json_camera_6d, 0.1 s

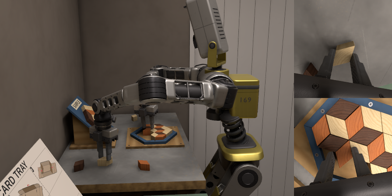R 6 140 1515, 12 91 40, 88 9 -46, 35. L -170 234 1211, 2 97 22, 83 11 -55, 32. Base. Camera 538, -2 -97 -23
{"right": {"position": [0.006, 0.140, 1.515], "rotation": [0.455, -0.402, 0.794, 0.883, 0.088, -0.461], "gripper": 0.035}, "left": {"position": [-0.170, 0.234, 1.211], "rotation": [0.560, -0.196, 0.805, 0.828, 0.106, -0.551], "gripper": 0.032}, "base": [0.000, 0.000, 0.000]}

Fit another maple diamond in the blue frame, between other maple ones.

{"right": {"position": [0.004, 0.127, 1.519], "rotation": [0.463, -0.394, 0.794, 0.879, 0.088, -0.469], "gripper": 0.035}, "left": {"position": [-0.170, 0.216, 1.207], "rotation": [0.553, -0.197, 0.810, 0.833, 0.105, -0.543], "gripper": 0.029}, "base": [0.000, 0.000, 0.000]}
